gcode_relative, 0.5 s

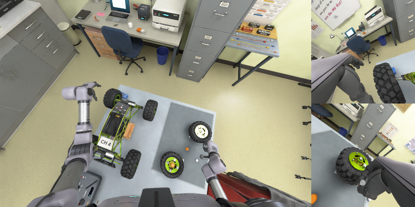R 185 -393 875, 0 0 -100, 91 -42 0, 10, tips 15 33 124, 21 59 125, 5 59 125, -12 42 57, -28 39 52. L 592 424 1073, 0 0 -100, -100 0 0, 96, tips 15 12 123, 26 -105 124, 5 -106 125, -16 -106 122, -40 -102 103. Base. Camera 216 -2 1773, 36 -1 -93, -4 -100 0

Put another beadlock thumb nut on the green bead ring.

T1 G91 G1 X32.7 Y1.8 Z9.6 A-0.1 B0.0 C37.9 S0.0
